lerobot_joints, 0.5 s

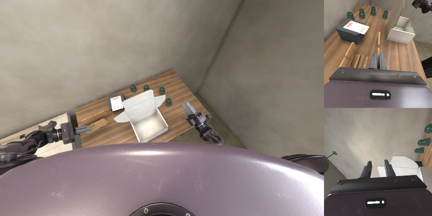R joints -24 28 -16 94 -9 54 -72, 422 -135 226, 70 60 39, 25 31 -92, 36. L joints 19 89 -90 80 26 56 -119, 315 447 133, 44 -74 -51, -83 -55 9, 4. Torso joints 858. Base. Head 0 62. Camera 116 3 770, 47 0 -88, 0 -100 0
{"right_j1.pos": -23.6, "right_j2.pos": 27.8, "right_j3.pos": -15.7, "right_j4.pos": 94.0, "right_j5.pos": -9.2, "right_j6.pos": 53.6, "right_j7.pos": -71.6, "right_grip.pos": 33, "left_j1.pos": 19.3, "left_j2.pos": 89.2, "left_j3.pos": -90.0, "left_j4.pos": 80.2, "left_j5.pos": 25.8, "left_j6.pos": 56.1, "left_j7.pos": -119.4, "left_grip.pos": 4, "t1.pos": 857.7, "forward.pos": 0.0, "left.pos": 0.0, "turn_left.pos": 0.0, "pan.pos": 0.1, "tilt.pos": 62.0}

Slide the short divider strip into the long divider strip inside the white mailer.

{"right_j1.pos": -23.5, "right_j2.pos": 27.7, "right_j3.pos": -15.8, "right_j4.pos": 94.0, "right_j5.pos": -9.2, "right_j6.pos": 53.5, "right_j7.pos": -71.6, "right_grip.pos": 33, "left_j1.pos": 12.4, "left_j2.pos": 94.8, "left_j3.pos": -96.2, "left_j4.pos": 101.2, "left_j5.pos": 41.4, "left_j6.pos": 47.1, "left_j7.pos": -111.0, "left_grip.pos": 0, "t1.pos": 857.7, "forward.pos": 0.0, "left.pos": 0.0, "turn_left.pos": 0.0, "pan.pos": 0.2, "tilt.pos": 62.0}
